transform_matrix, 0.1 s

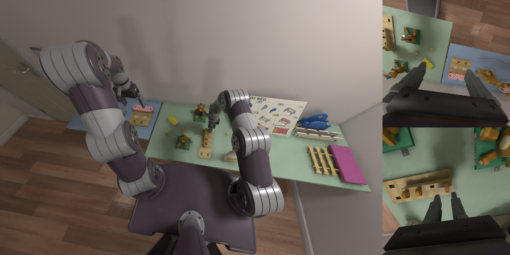R 503 -65 95, 0 0 -100, 100 -2 0, 26. L 419 375 383, 0 0 -100, 0 100 0, 94. Base. Camera 11 10 909, 50 7 -86, 14 -99 0
right matrix: 0.021 1.000 0.000 0.503 1.000 -0.021 0.005 -0.065 0.005 0.000 -1.000 0.095; gripper: 0.026
left matrix: -1.000 0.000 -0.002 0.419 0.000 1.000 -0.002 0.375 0.002 -0.002 -1.000 0.383; gripper: 0.094
base: 0.000 0.000 0.000

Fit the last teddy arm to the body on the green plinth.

right matrix: 0.020 1.000 0.006 0.507 1.000 -0.020 0.000 -0.070 0.000 0.006 -1.000 0.089
left matrix: -1.000 0.000 -0.003 0.419 0.000 1.000 -0.002 0.375 0.003 -0.002 -1.000 0.383
